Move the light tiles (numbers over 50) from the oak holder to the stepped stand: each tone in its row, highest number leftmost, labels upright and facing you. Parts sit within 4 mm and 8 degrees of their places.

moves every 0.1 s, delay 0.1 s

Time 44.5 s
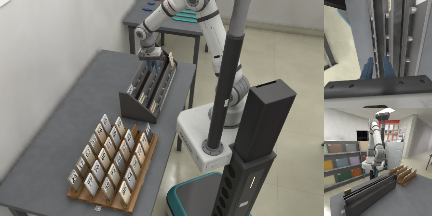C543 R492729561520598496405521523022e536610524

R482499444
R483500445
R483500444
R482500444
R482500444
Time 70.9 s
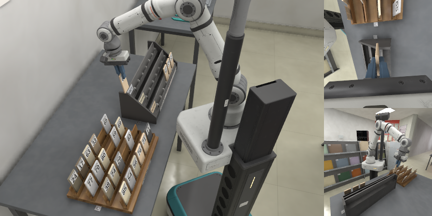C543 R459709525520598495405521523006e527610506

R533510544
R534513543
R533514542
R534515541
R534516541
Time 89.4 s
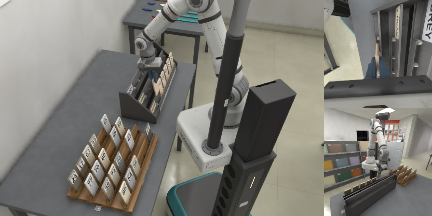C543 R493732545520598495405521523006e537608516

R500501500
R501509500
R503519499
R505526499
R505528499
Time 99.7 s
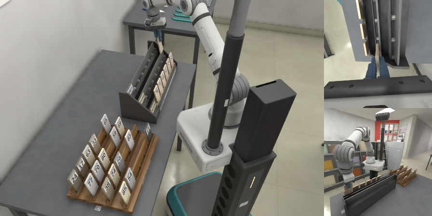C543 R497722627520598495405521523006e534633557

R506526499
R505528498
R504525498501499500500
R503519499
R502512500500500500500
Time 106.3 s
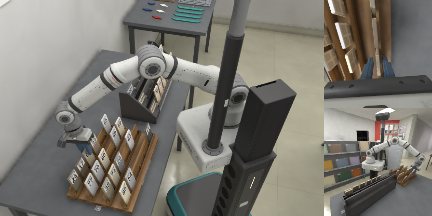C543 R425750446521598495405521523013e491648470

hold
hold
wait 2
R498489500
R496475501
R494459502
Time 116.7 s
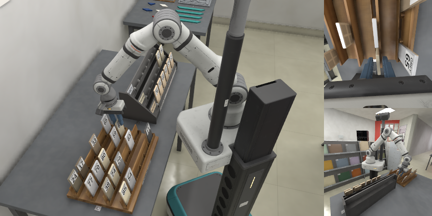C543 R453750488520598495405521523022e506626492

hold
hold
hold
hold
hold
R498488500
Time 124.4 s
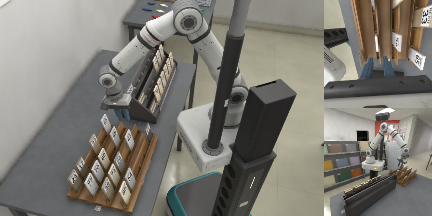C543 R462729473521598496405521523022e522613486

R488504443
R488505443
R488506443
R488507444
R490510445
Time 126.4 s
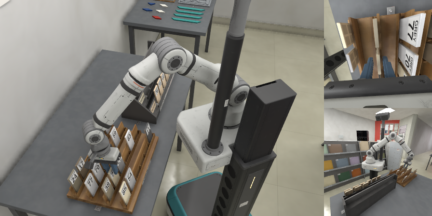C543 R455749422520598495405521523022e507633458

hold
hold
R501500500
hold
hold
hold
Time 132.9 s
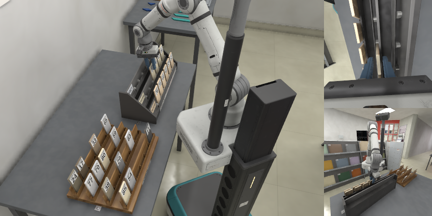C543 R488736579520598494405521523022e530619535

R492475493
R489476483
R485480469
R482485457
R480491450
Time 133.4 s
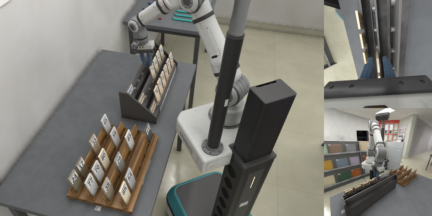C543 R483725570520598495405521523022e532615529

R479495448
R480499447
R481500447
R482501447
R482503447
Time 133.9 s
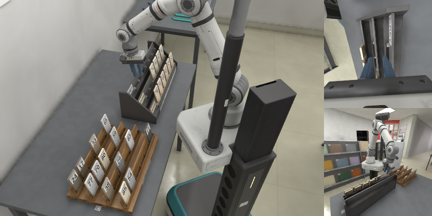C543 R472723541520598495405521523022e529611514

R481504447
R481505447
R482505447
R483506447
R482506447
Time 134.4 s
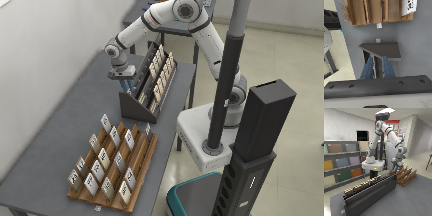C543 R463725516520598495405521523022e524612505

R482507447
R482507447
R482505447
R482504447
R482504447
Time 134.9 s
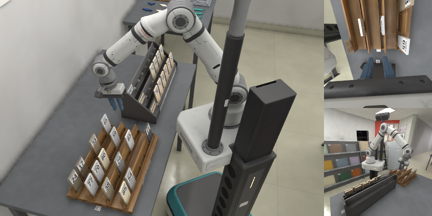C543 R454728489520598495405521523022e517616493

R482505447
R482505447
R483507448
R483508448
R484511449
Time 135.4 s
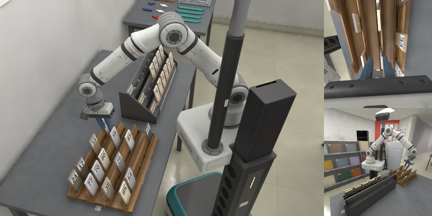C543 R444731461520598495405521523022e510623481

R486514453
R491518464
R496518477
R499512490
hold
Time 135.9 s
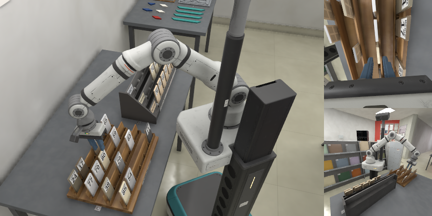C543 R439739443521598495405521523022e503632470

hold
hold
R502508500
R504517500
R505523499
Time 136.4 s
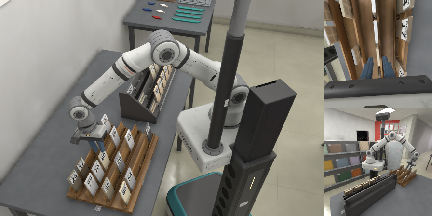C543 R440743442520598495405521523022e502634469

R505521499
R504515499
R502508500500500500478
R501504500
R500503500
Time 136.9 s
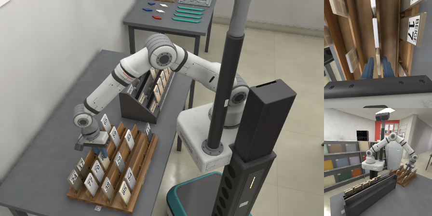C543 R442750442520598495405521523015e500636468

hold
hold
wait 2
R499489500
R497476501
R495461503
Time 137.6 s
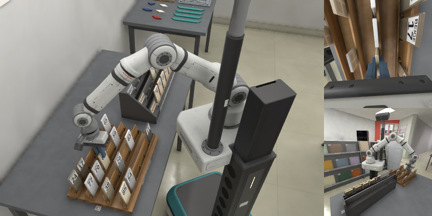C543 R441748442520598495405521523006e500636468

R495453508
R498453518
R503457529
R509465541
R513472548
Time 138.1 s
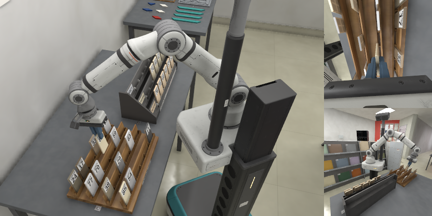C543 R441724453520598494405521523006e510624476

R515479552
R516482554
R517485554
R518486554
R518487554
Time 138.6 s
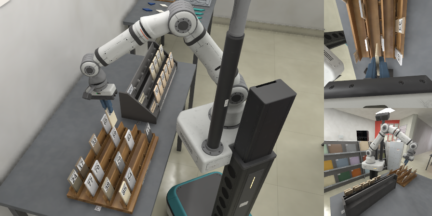C543 R449716478520598494405521523006e518615487

R518488555
R518490555
R519492555
R519494555
R520496555
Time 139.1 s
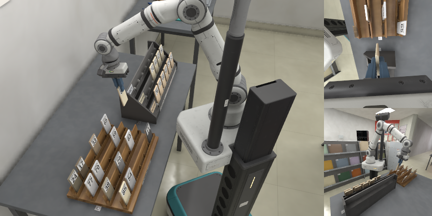C543 R460710509520598494405521523006e529609500

R520499555
R521502555
R521504554
R521505554
R521507554
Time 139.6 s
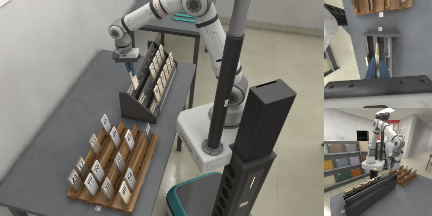C543 R469711535520598494405521523006e533608508

R522509553
R522513551
R521515548
R517518535
R512519521
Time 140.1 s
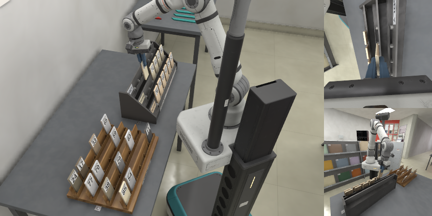C543 R480717561520598494405521523006e534610520

R506513509
hold
hold
hold
hold
R502508500
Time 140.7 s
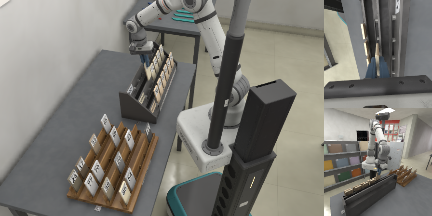C543 R482722564520598495405521523006e533612523

R504518500
R505526499
R505528498
R504524499
R503519499
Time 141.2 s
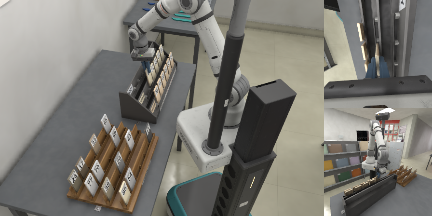C543 R484733564520598495405521523006e530615527

R502513500
R501508499
R501503500
hold
hold
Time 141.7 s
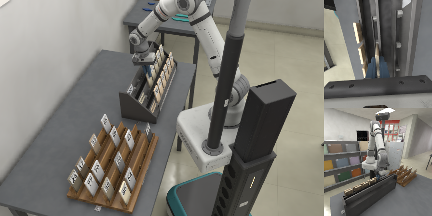C543 R485737564520598495405521523006e528616528

hold
R500499500501500500516
R499498500
R499497499
R499495500
R498487500
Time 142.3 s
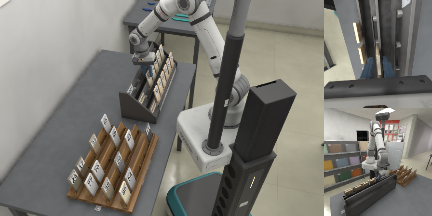C543 R485737564520598495405521524022e528616527

R496479499
R493474491
R492476481
R492480465
R492486452
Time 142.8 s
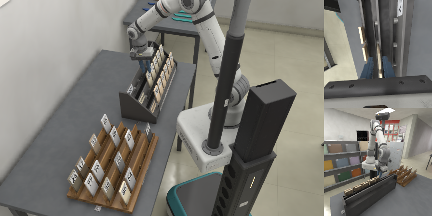C543 R482727560520598496405520523022e532612523

R492490444
R492495443
R492498443499500500500
R493500443
R494501442
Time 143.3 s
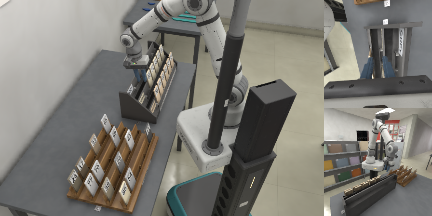C543 R478723533520598496405521523022e534607509

R494502442
R493504442
R493505443
R494505442
R495505442
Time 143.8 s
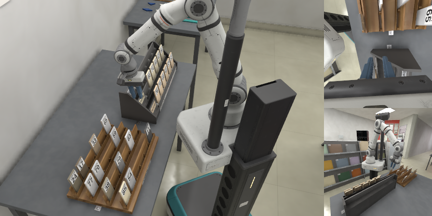C543 R475724504520598496405521523022e533606498

R494506442
R494506443
R494507443
R494507443
R494506443
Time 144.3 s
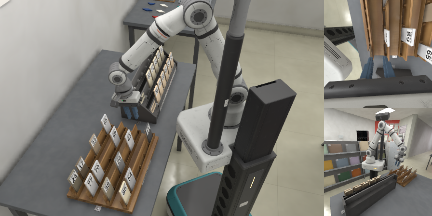C543 R472727471520598496405521523022e528609484

R494505443
R494505443
R493504442
R493504442
R494504443
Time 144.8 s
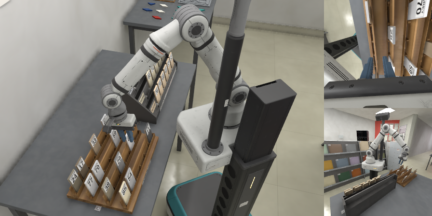C543 R469730444520598496405521523022e524613473

R495506443
R495507443
R495511445
R497514449
R499517462
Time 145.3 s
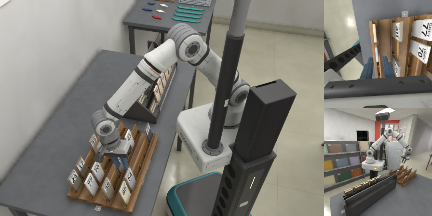C543 R466734412521598496405521523022e518625454

R501518475
R501512489
hold
hold
hold
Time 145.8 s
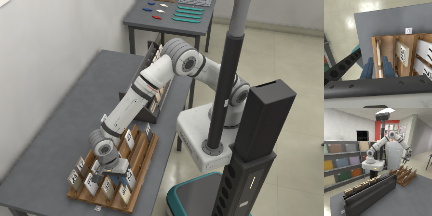C543 R466740403520598495405521523022e516629450

R501509500
R502518499
R504522498
R504520498
R503515499
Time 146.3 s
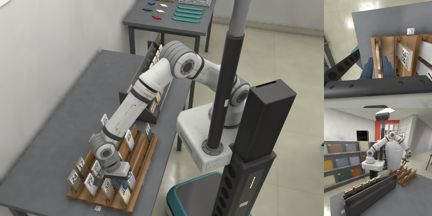C543 R467746403520598495405521523022e514631448

R502509500499500500478
R501504500
R501502501
hold
hold
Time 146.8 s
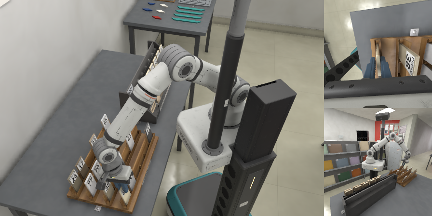C543 R468750402520598494405521523007e513633447

hold
hold
R498488500
R496475501
R493459502
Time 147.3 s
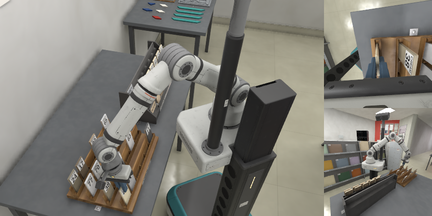C543 R467747402520598494405521523006e514632448

R492450503
R491445506
R493446512
R495453524
R497461536
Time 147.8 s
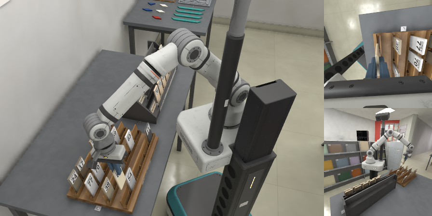C543 R464722406520598494405521523006e520623455

R500472547501500500500
R502481553
R504490556
R505495558
R506499559
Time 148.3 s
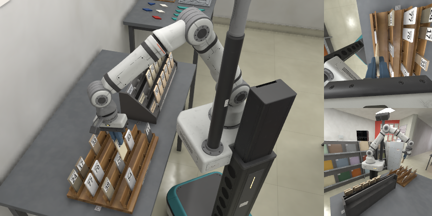C543 R465711435520598495405521523006e528611472

R506500558
R506501558
R506501558
R507502559
R507501559
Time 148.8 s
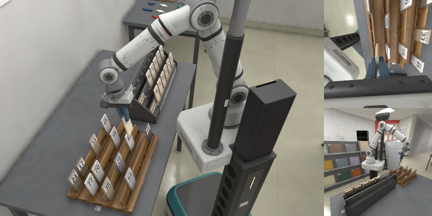C543 R468711462520598494405521523006e533607482

R506501558
R506501558
R506501558
R506501558
R506501558
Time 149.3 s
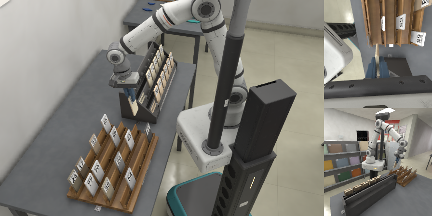C543 R471712492520598494405521523006e537604493

R506502559
R506502559
R506503558
R506504558
R507506558
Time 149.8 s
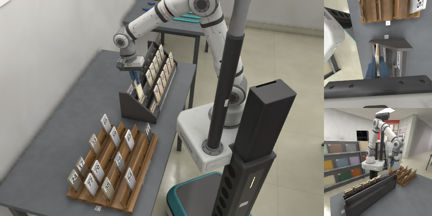C543 R474713522520598494405521523006e538605503

R508509556
R507512552
R506515540
R506517526
R504511512
